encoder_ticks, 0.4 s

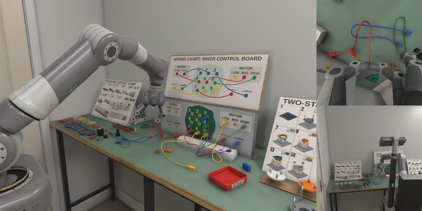R joints 13 44 37 72 -36 78 -138, 714 160 99, 2 22 -98, -71 68 14, 0, tips 0 -11 158, 30 94 176, 0 8 160, -30 94 176. Torso joints 669. Base. Camera 47 -651 416, 65 73 -22, 75 -66 -1
2191,2552,2463,2870,1641,2933,479,0,0,-11,158,30,94,176,0,8,160,-30,94,176,669,0,0,2048

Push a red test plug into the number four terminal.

2156,2513,2428,2899,1678,2872,706,0,0,-3,153,30,94,177,0,-6,152,-30,95,177,669,0,0,2048
